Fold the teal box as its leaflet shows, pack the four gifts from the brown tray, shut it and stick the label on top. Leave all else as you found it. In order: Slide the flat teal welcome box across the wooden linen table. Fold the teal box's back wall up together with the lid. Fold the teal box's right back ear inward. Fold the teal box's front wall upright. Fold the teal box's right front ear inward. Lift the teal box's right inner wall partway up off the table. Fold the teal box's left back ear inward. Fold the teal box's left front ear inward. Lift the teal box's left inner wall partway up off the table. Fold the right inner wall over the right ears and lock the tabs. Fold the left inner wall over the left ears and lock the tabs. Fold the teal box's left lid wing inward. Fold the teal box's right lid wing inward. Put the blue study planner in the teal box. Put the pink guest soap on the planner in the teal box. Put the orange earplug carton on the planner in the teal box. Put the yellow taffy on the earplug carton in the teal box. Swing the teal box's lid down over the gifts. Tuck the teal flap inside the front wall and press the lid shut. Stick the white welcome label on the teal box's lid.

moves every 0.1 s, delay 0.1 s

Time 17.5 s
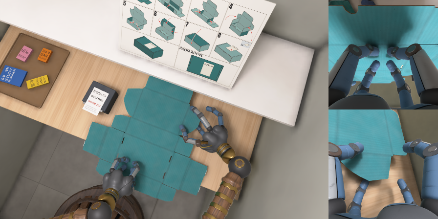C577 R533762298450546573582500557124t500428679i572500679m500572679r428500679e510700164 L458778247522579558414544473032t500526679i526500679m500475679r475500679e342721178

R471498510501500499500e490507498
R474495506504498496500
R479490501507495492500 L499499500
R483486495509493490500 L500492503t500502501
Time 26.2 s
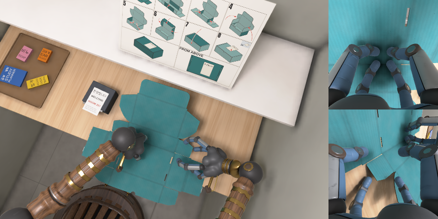C577 R523769259427564524487453587099t500440679i560500679m500560679r440500679e516684165 L462778270499600500411499455031t500526679i526500678m500475678r475500679e384697201

R477493496503497499500 L498512499r499500500
R479486484506495500500e486517473 Lm500499501
R479480476508494502500r501500500e483518468
R473479478508496507500 Li499499501r499499501
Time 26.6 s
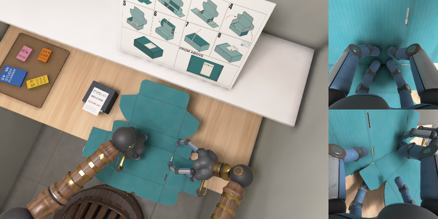C577 R514764254427564524482447583100t500440679i560500679m500560679r438501679e509691156 L462778270499600500411499455031t500526679i526501678m500475678r475501678e385696201

R466483486506498513500r503499500 L497512498m500498501
R463492498505499517500r504499500
R464502509505499517500
R470510516504499512500 Lm501498502
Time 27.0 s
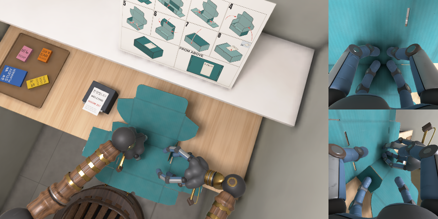C577 R502758250418550528489438578100t500440679i560500679m500560679r438500679e500698149 L462778269499600500410499455031t500526679i526501678m500475678r474501678e385696201

R479513516502500507500 Li500498501m501497502r499498501
R492506507500500502500
R504496496499500498500
R517488483498500494500r499501500 Lt500500501
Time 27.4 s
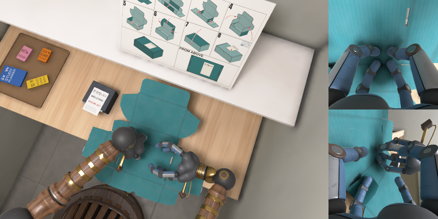C577 R493762255412539528496435576100t500440679i560500679m500560679r442499679e500697155 L462778270499600500411499455031t500526679i525500678m500475678r475501678e385697201

R525484474497500491500e499504476 Lm501496502
R528486470497500489500e499504475 Li501499502
R525492469498500489500r498500500 Li502499502
R510498469501501489500 Lm501496502r498498501
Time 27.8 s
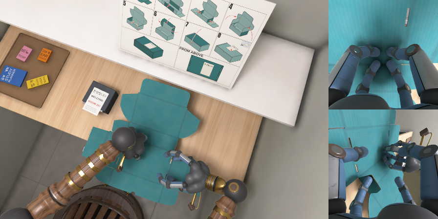C577 R505757244419552528488439578100t500440679i560500679m500560679r442500679e498699146 L462778269499600500411499455031t500525679i524499679m500475678r475500679e385696201

R494502470504501488500
R485503474506501489500
R483503478506501491500 Li503499502
R484504480505501492500 Li503500502
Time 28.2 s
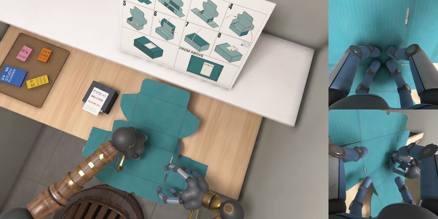C577 R503758232429562534480436574100t500440679i560500679m500560679r440500679e480706137 L462778269499600500411499455031t500525679i524499679m500475679r475500679e385697201

R484504481505501491500 Lt500501501i504500502r498498502
R483504480506501491500e437503518 Lm501495503
R482505479506502491500e441499515
R480506477506501490500e444497508
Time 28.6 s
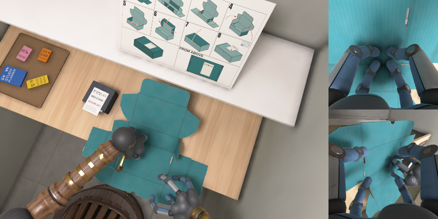C577 R497760223439567543473432568100t500440679i560500679m500560679r440500679e452709142 L462778270499600500411499455031t500525679i525499679m500475679r475500679e385696201

R477508472507501488500e440493502 Lt500501500r497498501
R474511470508502488500e439490496 Li505500501
R475520477506502491500e452490495
R480528488503501494500e470492497 Lt500501501i505500502m501494503
